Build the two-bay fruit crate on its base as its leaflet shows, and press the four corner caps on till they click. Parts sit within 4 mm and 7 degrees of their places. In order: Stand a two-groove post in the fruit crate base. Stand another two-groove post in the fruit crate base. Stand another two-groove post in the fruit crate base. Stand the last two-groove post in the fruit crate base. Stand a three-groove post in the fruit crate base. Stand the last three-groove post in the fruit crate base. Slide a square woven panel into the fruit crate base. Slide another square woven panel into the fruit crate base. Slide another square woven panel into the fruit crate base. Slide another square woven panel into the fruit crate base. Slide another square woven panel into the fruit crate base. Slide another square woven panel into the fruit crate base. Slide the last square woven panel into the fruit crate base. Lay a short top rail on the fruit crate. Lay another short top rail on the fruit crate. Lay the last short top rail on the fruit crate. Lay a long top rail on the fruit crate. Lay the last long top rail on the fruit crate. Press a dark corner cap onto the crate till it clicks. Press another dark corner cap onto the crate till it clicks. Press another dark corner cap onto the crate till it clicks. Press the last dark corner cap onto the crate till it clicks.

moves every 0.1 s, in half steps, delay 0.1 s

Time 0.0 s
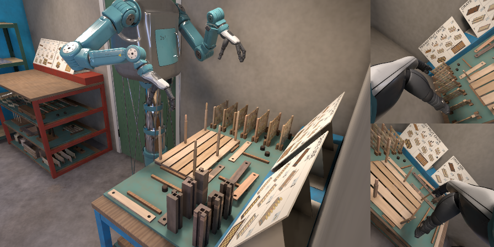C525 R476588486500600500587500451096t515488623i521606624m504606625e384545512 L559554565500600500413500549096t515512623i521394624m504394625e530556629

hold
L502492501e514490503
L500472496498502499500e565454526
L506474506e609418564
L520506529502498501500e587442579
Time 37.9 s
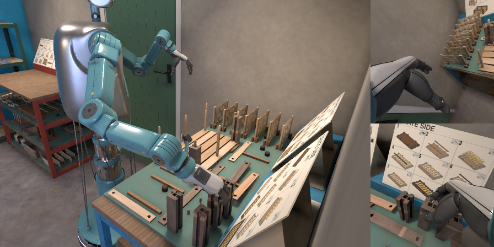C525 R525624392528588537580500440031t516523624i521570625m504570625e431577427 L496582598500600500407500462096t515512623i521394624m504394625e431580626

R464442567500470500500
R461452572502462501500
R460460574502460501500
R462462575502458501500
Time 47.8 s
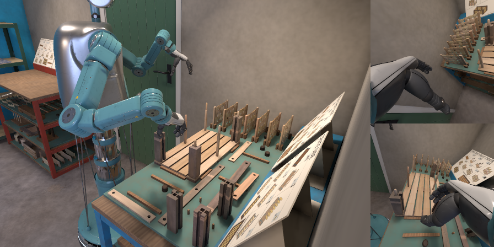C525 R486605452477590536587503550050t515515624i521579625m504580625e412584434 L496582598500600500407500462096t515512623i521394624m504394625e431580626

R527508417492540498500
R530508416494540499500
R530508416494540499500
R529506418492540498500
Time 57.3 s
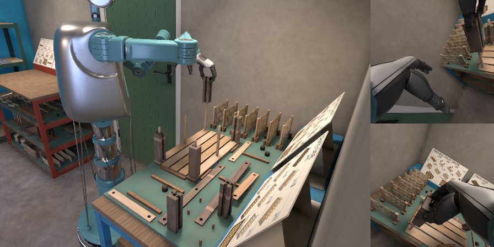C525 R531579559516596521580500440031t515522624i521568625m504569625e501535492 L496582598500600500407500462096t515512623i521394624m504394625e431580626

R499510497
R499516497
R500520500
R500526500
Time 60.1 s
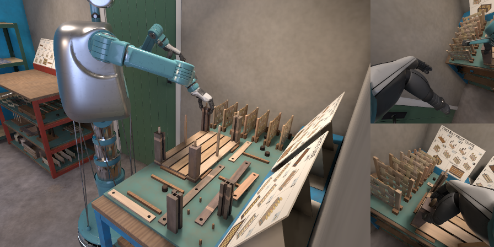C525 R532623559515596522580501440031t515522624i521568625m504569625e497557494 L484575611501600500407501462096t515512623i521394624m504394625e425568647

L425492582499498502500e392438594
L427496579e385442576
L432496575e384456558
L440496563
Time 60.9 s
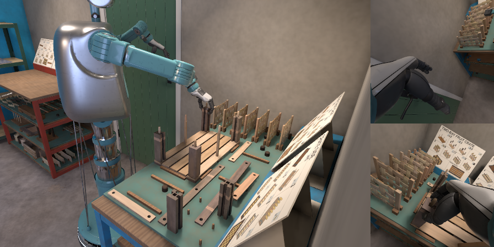C525 R532623559515596522580501440031t516522624i521568625m504569625e497557494 L460573638500600500408500462096t515512623i521394624m504394625e385551673

Rm500497499
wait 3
Rt501510498i500494499m500498500
Rt500503500i500498500m500499500
Rt500499500i500501500m500501500
Rt500499500i500501500
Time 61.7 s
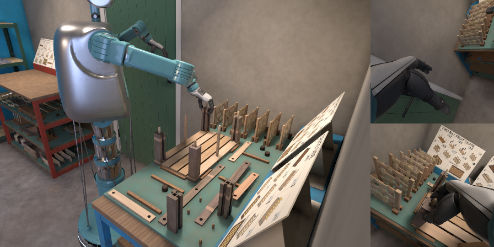C525 R532623559515596522580501440033t516521625i521569626m504569625e497557494 L458573640500600500408500461096t515512623i521394624m504394625e382550673

R500502500t500498500i500502500m500502500
Rt500498500i500502500m500503500
Rt500495500i500506500m500506500
Rt500496500i500506500m500506500
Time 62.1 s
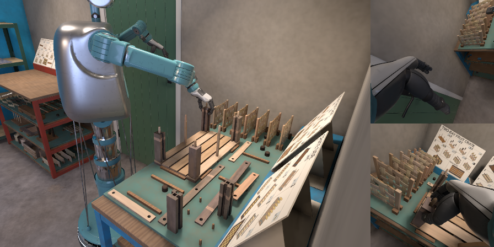C525 R532623559515596522580501440037t515520625i522571626m504572625e497557494 L458573640500600500408500461096t515512623i521394624m504394625e382550673

Rt500498500m500504500
hold
R500498500t500499500i500502500m500501500
R500482500t500498500i500502500m500502500
R500462500
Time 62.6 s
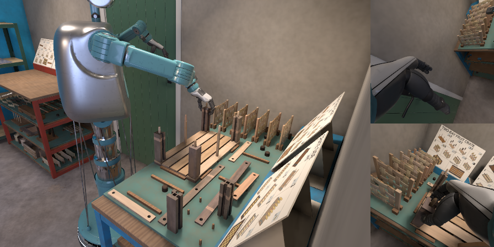C525 R532623559515596522580501440046t515516625i522577626m504577625e497557494 L458573640500600500408500461096t515512623i521394624m504394625e382550673

R500440500
R498426499e511460492
R493418496e512456491
R487418495e510458490
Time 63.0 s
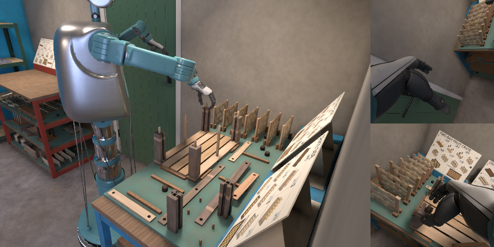C525 R531614559515596522580501440049t515514625i522579626m504579625e498552492 L458573640500600500408500461096t515512623i521394624m504394625e382550673

R481428492
R480440491
R481456492
R485468494
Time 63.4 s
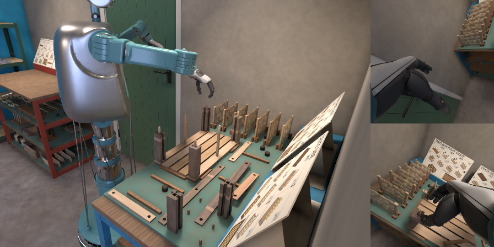C525 R528597557516596522580501440049t515514625i522579626m504579625e500545490 L458573640500600500408500461096t515512623i521394624m504394625e382550673

R492484498
hold
R500500500
hold
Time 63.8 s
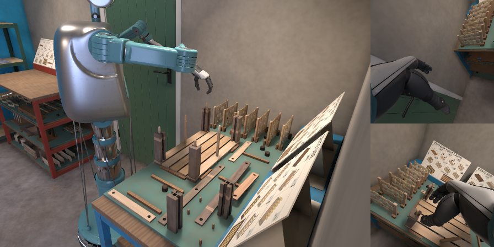C525 R526593557515596522580501440049t515514625i522579626m504579625e500543489 L458573640500600500408500461096t515512623i521394624m504394625e382550673

hold
B500500496
B500500486
B500500472
B501499458
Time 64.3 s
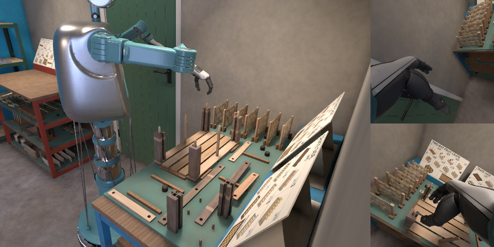C525 R526593553516596522578501437049t515514625i522579626m504579625e499543487 L461573638500600500407500464096t515512623i521394624m504394625e384550673

B501499447
B501499437
B500499431
B500499427
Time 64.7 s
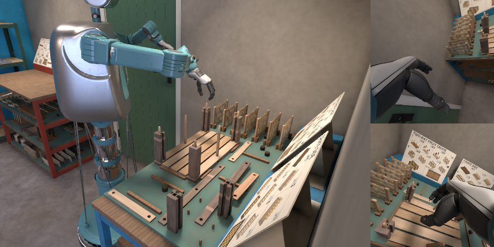C525 R527593530519596519566501425049t515514625i522579626m504579625e490543471 L477573625500600500402500480096t515512623i521394624m504394625e405550673

B501499427
B501499431
B501499438
B500499447
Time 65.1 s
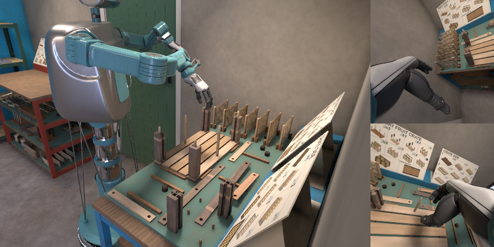C525 R522593501523596514549501413049t515514625i522579626m504579625e473543451 L494573604499600500400499502096t515512623i521394624m504394625e434550667

B500499458
B500500471
B501500486
hold
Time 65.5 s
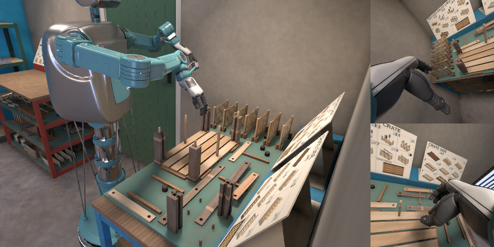C525 R517593487524596512539501408049t515514625i522579626m504579625e461543441 L500573593500600500401500513096t515512623i521394624m504394625e450550660

hold
hold
hold
hold
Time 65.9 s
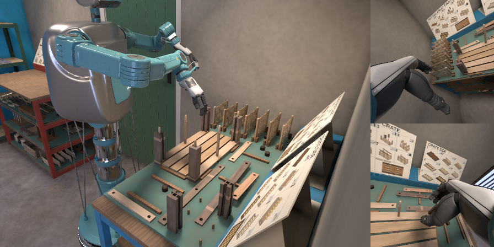C525 R517593486524596511539501408049t515514625i522579626m504579625e461543441 L501573592500600500401500513096t515512623i521394624m504394625e451550660

R498488487500502500500
R493478471500504500500
R485484444501510503500
R481498421501520507500
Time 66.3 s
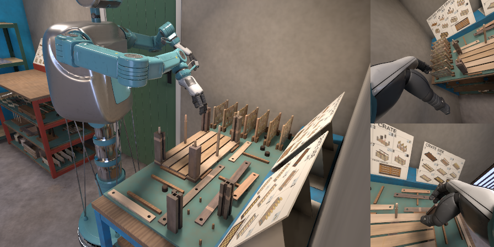C525 R516590482524596511537501407049t515514625i522579626m504579625e460542439 L501573592500600500401500513096t515512623i521394624m504394625e451550660

R478512406500528509500e465500451
R478520399500534509500e465502456
R477524396500536509500e462504457
R475528395501536510500e464506462
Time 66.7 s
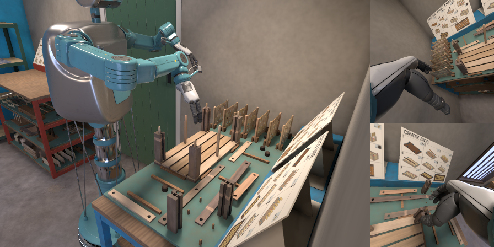C525 R511593463521598507517503401049t515514625i522579626m504579625e453542429 L501573592500600500401500513096t515512623i521394624m504394625e451550660

R475528395501536510500
R477528396500536512500
R477528396499536511500
R477528396500536509500
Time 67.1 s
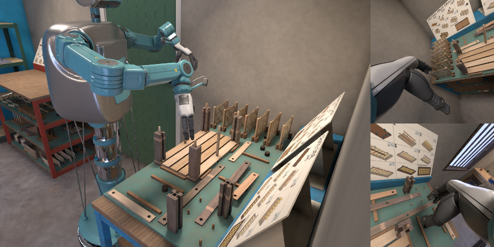C525 R506599441514599503490505401049t515514625i522579626m504579625e445543422 L501573592500600500401500513096t515512623i521394624m504394625e451550660

R477526396500536509500e473500478
R477526396500536509500e479498484
R477526396500536509500
R476530398501536510500
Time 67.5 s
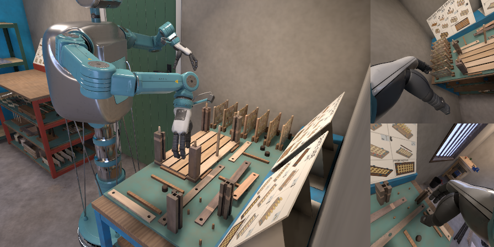C525 R501604422509600501468504405049t515514625i522579626m504579625e439544417 L501573592500600500401500513096t515512623i521394624m504394625e451550660

R478530402500534509500
R479532409500530509500
R482534424499524506500
R486536442498516504500
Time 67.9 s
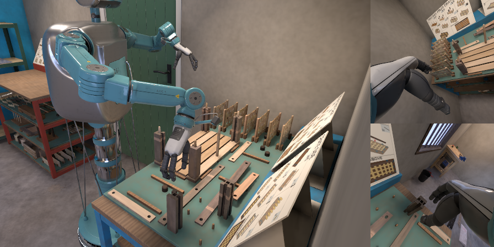C525 R496610402502600501446502416049t515514625i522579626m504579625e438546417 L501573592500600500401500513096t515512623i521394624m504394625e451550660

R492534461499508502500
R495530479
R498518492
hold
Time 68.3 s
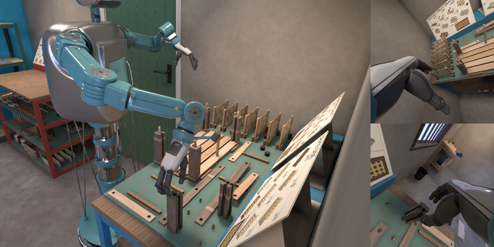C525 R493617392500600501439501421049t515514625i522579626m504579625e439549418 L501573592500600500401500513096t515512623i521394624m504394625e451550660

hold
hold
R503512499
R503524499
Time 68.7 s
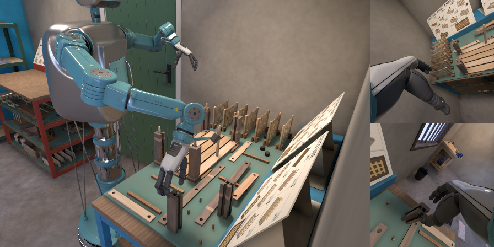C525 R493618392500600500439500420049t515514625i522579626m504579625e439550418 L501573592500600500401500513096t515512623i521394624m504394625e451550660

R503534499499500502500
R501534498t500502500i500498500m500498500
R501532498t500505500i499497500e510508510
R500526500t500502500i500498500
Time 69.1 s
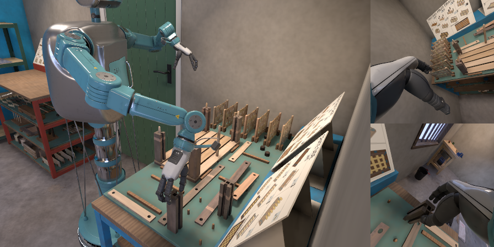C525 R494624392500600500439500420049t515515625i522578626m504579625e441553421 L501573592500600500401500513096t515512623i521394624m504394625e451550660

R500516500
R500510500
R500506500
hold
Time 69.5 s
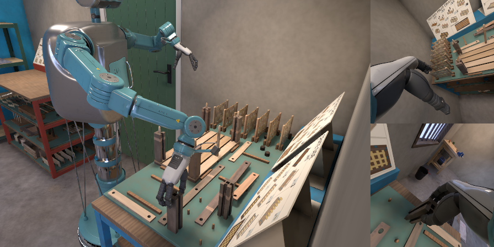C525 R494628392500600500439500420045t515517625i521576626m504577625e442554422 L501573592500600500401500513096t515512623i521394624m504394625e451550660

hold
Rt500503500i500496500m500497500
Rt500505500i500494500m500495500
Ri500494500m500495500
Rt500505500i500494500m500495500
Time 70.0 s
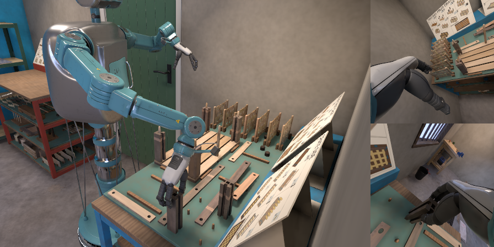C525 R494628392500600500439500420040t515519625i522573626m504575625e442554422 L501573592500600500401500513096t515512623i521394624m504394625e451550660

Rt500505500i500494500m500495500
Rt500500499i500498500m500495500
Rt500499500m500495500
Rt500502499i499497499m500500499
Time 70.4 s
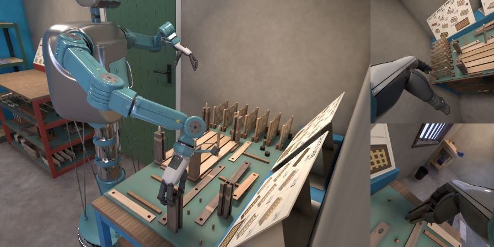C525 R494628392500600500439500420031t515522625i522568626m504569626e442554422 L501573592500600500401500513096t515512623i521394624m504394625e451550660

Rt500508499i499494499m500500499
Rt501513498i500492498m500499499
R500496500t501514497i500491498m500496499
R500478500
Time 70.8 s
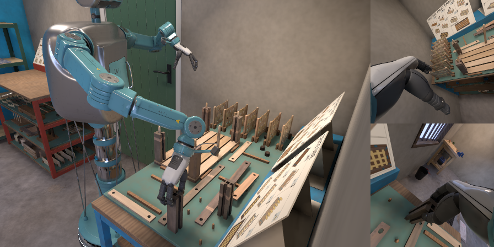C525 R494628392500600500439500420030t515522624i521567626m504568625e442554422 L501573592500600500401500513096t515512623i521394624m504394625e451550660

R503456504i499491497
R518440521500496500500
R536434542500488500500t501510498i500492498
R553442561500474500500i500492498
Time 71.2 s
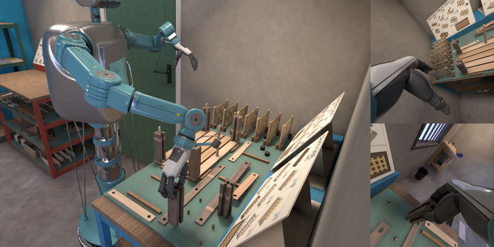C525 R494622392500600500440500420024t515527624i521565625m504566625e441551420 L501573592500600500401500513096t515512623i521394624m504394625e451550660

R560452569500466500500
R561458572500460500500
R561462572500460500500
R561466572500460500500e530482528
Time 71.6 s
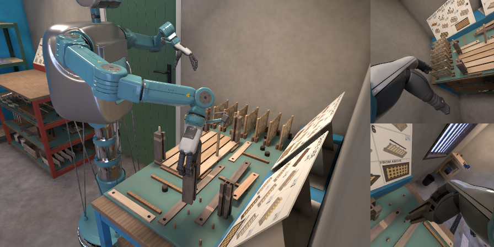C525 R507610407500600499459499409024t515527624i521565625m504566625e446547423 L501573592500600500401500513096t515512623i521394624m504394625e451550660

R563466573500460500500e533478532
R562464575500458500500e535478533
R560464574500458500500
R556464576500460500500
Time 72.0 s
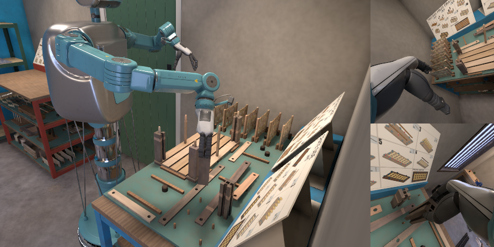C525 R520603422500600499488499401024t515527624i521565625m504566625e453543430 L501573592500600500401500513096t515512623i521394624m504394625e451550660

R550464580500460500500
R544462583501460498500
R537462586503460499500
R531462590502458501500e518476526
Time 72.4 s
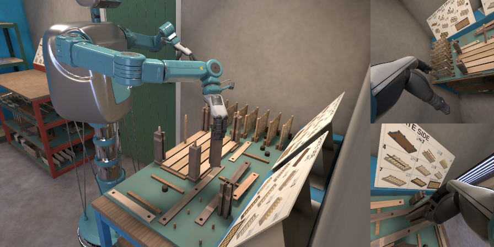C525 R531595438500600499517499401024t515527624i521565625m504566625e458540436 L501573592500600500401500513096t515512623i521394624m504394625e451550660

R525464591500458500500e516476525
R518464592500460500500e513478523
R513462594500460500500
R511462593500460500500
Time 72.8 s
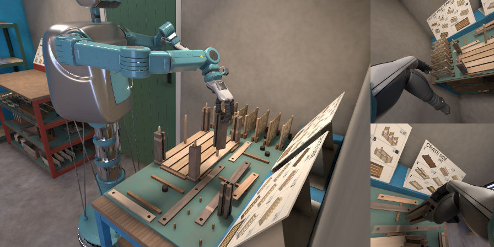C525 R536588457500600499545499411024t515527624i521565625m504566625e462536442 L501573592500600500401500513096t515512623i521394624m504394625e451550660

R511464593500460500500
R510464594502460501500
R511468593502462501500
R509478584500470500500e516482541
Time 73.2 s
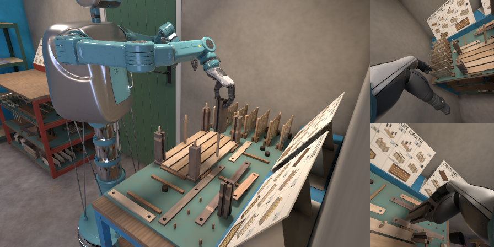C525 R539580476500600499569500427024t515527624i521565625m504566625e465532448 L501573592500600500401500513096t515512623i521394624m504394625e451550660

R507488575501480498500
R505504553
R503516531500496500500
R501514514
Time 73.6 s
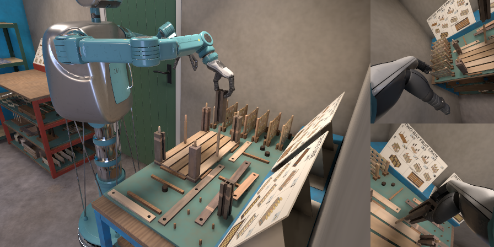C525 R540577491500600499579499439024t515527624i521565625m504566625e468530455 L501573592500600500401500513096t515512623i521394624m504394625e451550660

hold
R500500500
hold
hold
R502502496504500500500
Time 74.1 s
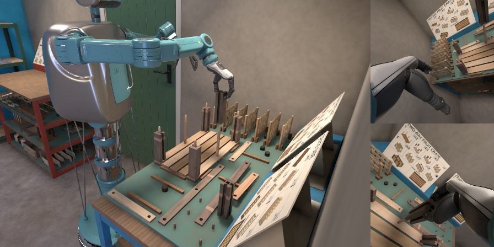C525 R541579493500600499580499440024t515527624i521565625m504566625e468531457 L501573592500600500401500513096t515512623i521394624m504394625e451550660

R506502494506498501500
R505506496
R501510498
R500516500
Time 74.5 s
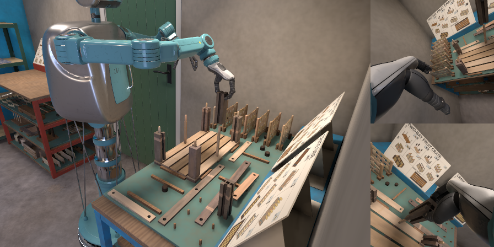C525 R541580493500600502580501440024t515527624i521565625m504566625e468532456 L501573592500600500401500513096t515512623i521394624m504394625e451550660

R500520500
R500524500
R500530500
R500534500
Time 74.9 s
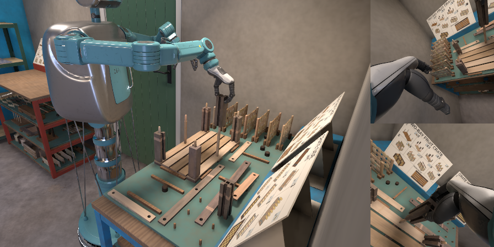C525 R541584493499600502580502440024t515527624i521565625m504566625e468534456 L501573592500600500401500513096t515512623i521394624m504394625e451550660

R500534500
R500530500
R500532500
R500542500
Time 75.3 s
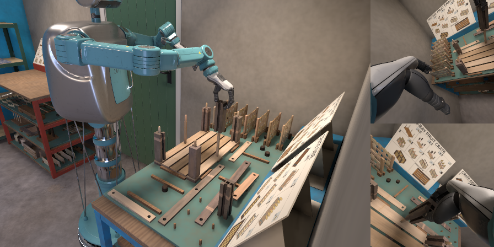C525 R541591493499600502580502440024t515527624i521565625m504566625e468538456 L501573592500600500401500513096t515512623i521394624m504394625e451550660

R500556500e498522504
R500574500e498532508
R499586502e498542512
R499590502e496546516
